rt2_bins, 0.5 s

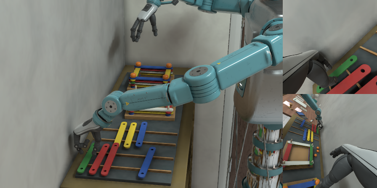R 524 -211 282, 1 0 -100, 64 77 0, 96, tips 15 -12 123, 21 106 124, 4 106 125. L 658 364 47, 0 0 -100, -100 5 0, 16, tips 15 -25 124, 15 -68 125, 7 -43 74. Base. Camera 317 1619 834, 11 -91 -41, -99 -12 -1

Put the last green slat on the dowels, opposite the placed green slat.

0 128 128 128 128 128 128 0 128 128 128 128 128 128 128 128 128 128 128 121 127 128 126 213 128 128 128 128 128 128 128 128 128 128 128 128
